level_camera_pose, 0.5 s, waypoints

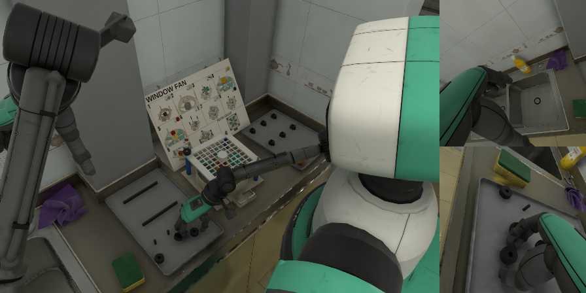R -76 924 590, -1 100 -1, -95 -2 -30, 39, tips 15 20 124, 24 74 125, 6 74 125, -10 41 66, -21 39 60. L -228 332 339, 0 100 0, 87 0 -49, 96, tips 15 12 123, 21 -106 124, 4 -106 125, -13 -107 122, -28 -104 102. Base. Camera 1719, 0 69 73, 100 -1 0
R481731397499600499405498470039t500500500i500500500m500500500r500500500l500500500 L443583335500600500587500451096t500500500i500500500m500500500r500500500l500500500 B500500500

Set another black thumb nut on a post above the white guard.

R481731397499600499405498470024t500507500i500492500m500492500r500500499l499500500
